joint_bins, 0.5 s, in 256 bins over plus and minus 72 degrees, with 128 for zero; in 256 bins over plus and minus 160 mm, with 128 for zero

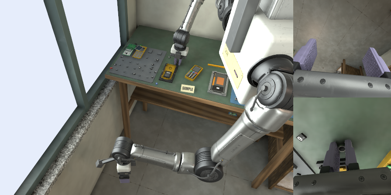R joints 9 91 -71 124 44 -42 -14, 189 -457 874, 0 0 -100, -93 36 0, 15. L joints 17 7 -14 82 11 -97 13, 499 202 815, 0 0 -100, 0 -100 0, 94. Torso joints 467. Base. Camera 433 661 1787, -3 -67 -74, -100 4 1

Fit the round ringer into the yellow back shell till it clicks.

129 131 129 132 130 127 128 28 128 128 128 128 128 128 128 255 128 128 128 128
